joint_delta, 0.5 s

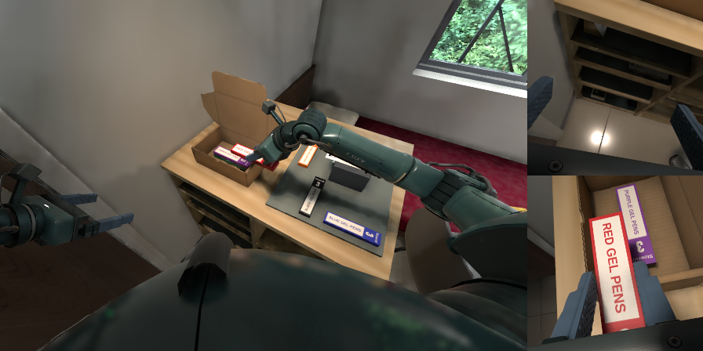R joints 46 39 -55 105 -126 57 7, 531 -78 128, 48 52 -71, 73 -68 0, 35. L joints -11 45 13 129 -115 71 -16, 409 279 144, 56 -43 -71, -61 -79 0, 110. Torso joints 397. Base. Head -12 50. Camera 105 -16 541, 63 -13 -77, -21 -98 0

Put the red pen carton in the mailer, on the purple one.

R589325476238519471409497 L500500501500501500499500 B500500500
